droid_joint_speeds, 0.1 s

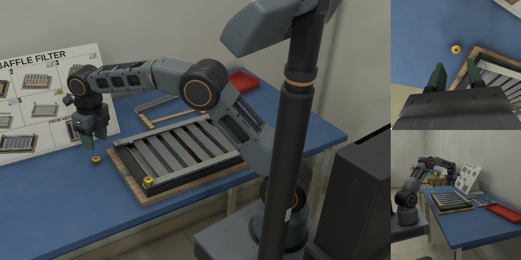R joints -32 37 69 0 74 7, 525 296 73, 0 0 -100, 43 -90 0, 44. Torso joints 394. Base. Camera -434 637 766, 67 -49 -56, -58 -81 1

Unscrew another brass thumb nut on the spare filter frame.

[-0.09, -0.53, 0.74, -0.01, -0.18, 1.92, 0.53, 0.000, 0.000, 0.000, 0.00]
